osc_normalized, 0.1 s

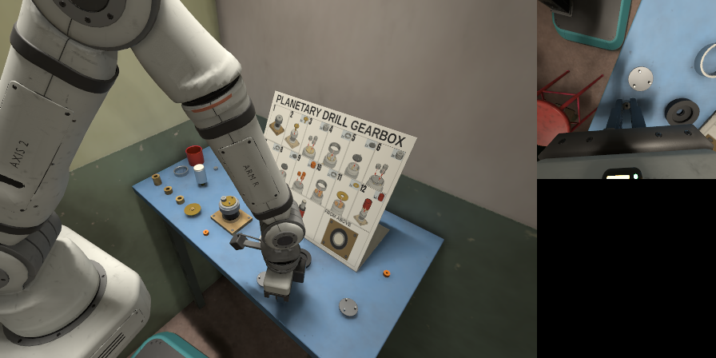R 318 -326 13, 1 -1 -100, 95 30 0, 13. Base. Camera 35 -482 593, 66 42 -63, 51 -86 -3

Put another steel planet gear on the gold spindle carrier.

[0.015, 0.021, 0.073, -0.003, 0.001, 0.043, 0.84, 0.000, 0.000, 0.000]
